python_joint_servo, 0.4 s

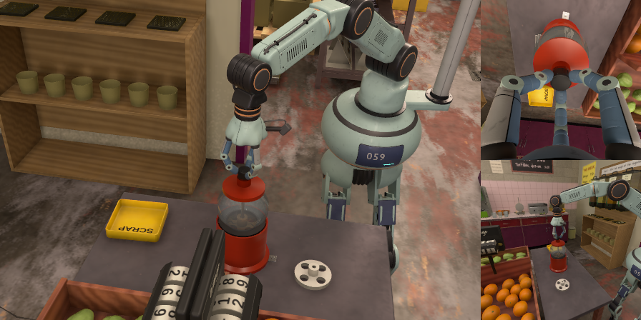R joints 45 46 55 5 75 -16, 453 -454 1043, 0 0 -100, 87 -50 0, 25, tips 0 -21 146, 17 11 146, -18 10 146. Torso joints 292. Camera 1507 -501 1786, -83 3 -56, 1 100 3
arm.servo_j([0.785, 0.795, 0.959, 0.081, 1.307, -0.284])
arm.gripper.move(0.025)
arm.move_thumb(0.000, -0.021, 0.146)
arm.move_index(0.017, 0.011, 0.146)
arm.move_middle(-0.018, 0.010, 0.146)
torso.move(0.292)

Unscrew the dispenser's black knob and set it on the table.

arm.servo_j([0.786, 0.789, 0.967, 0.083, 1.300, -1.178])
arm.gripper.move(0.011)
arm.move_thumb(0.000, -0.007, 0.140)
arm.move_index(0.003, 0.000, 0.138)
arm.move_middle(-0.003, 0.001, 0.138)
